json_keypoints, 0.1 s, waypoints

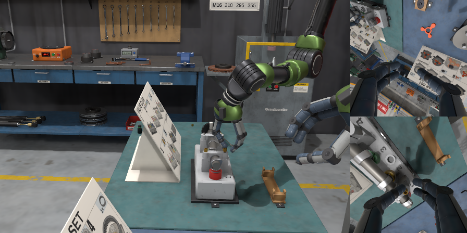R 473 130 163, -8 5 -100, -85 53 9, 14, tips 0 -15 145, 12 17 146, -12 17 147. L 408 574 357, 62 -33 -72, -1 91 -42, 36, tips 0 27 145, 12 -26 146, -12 -26 146. Base. Camera 602 1116 585, 4 -95 -32, -100 -5 1
{"right": {"points": [482.7, 124.7, 282.7, 487.6, 121.4, 161.6, 458.6, 139.4, 164.8], "thumb": [0.0, -14.6, 144.7], "index": [11.5, 16.6, 146.2], "middle": [-11.5, 17.0, 146.9]}, "left": {"points": [333.9, 613.9, 443.0, 407.8, 599.7, 345.4, 408.1, 549.2, 368.8], "thumb": [0.0, 26.8, 145.3], "index": [11.5, -25.8, 146.5], "middle": [-11.5, -26.2, 146.1]}, "base": [0.0, 0.0, 0.000]}

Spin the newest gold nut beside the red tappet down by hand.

{"right": {"points": [487.0, 152.1, 282.3, 494.0, 154.5, 161.1, 459.1, 143.8, 164.4], "thumb": [0.0, -17.4, 145.3], "index": [11.5, 16.7, 146.1], "middle": [-11.5, 17.1, 146.9]}, "left": {"points": [335.3, 613.9, 442.8, 408.8, 599.5, 345.1, 409.0, 549.3, 368.3], "thumb": [0.0, 26.2, 144.5], "index": [11.5, -26.1, 146.9], "middle": [-11.5, -26.3, 146.1]}, "base": [0.2, -0.3, 0.000]}
